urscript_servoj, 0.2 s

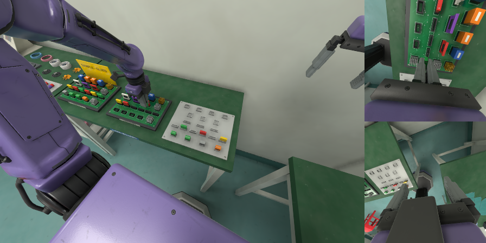R joints 131 23 67 58 -6 -134 81, 570 -187 320, 0 0 -100, 0 -100 0, 94. L joints 168 15 -18 119 0 -53 -80, 409 381 93, 0 -1 -100, 99 12 0, 8. Torso joints 642. Camera 114 33 541, 51 27 -82, 46 -89 0
servoj([2.2820, 0.4012, 1.1697, 1.0095, -0.1111, -2.3327, 1.4205]) # right
rq_move(0) # right
servoj([2.9264, 0.2581, -0.3057, 2.0796, 0.0075, -0.9222, -1.3991]) # left
rq_move(234) # left
set_torso([0.642])

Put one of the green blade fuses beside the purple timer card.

servoj([2.2817, 0.4007, 1.1695, 1.0086, -0.1107, -2.3335, 1.4203]) # right
servoj([2.9061, 0.3573, -0.4190, 1.9778, -0.0503, -0.9537, -1.4903]) # left
rq_move(255) # left
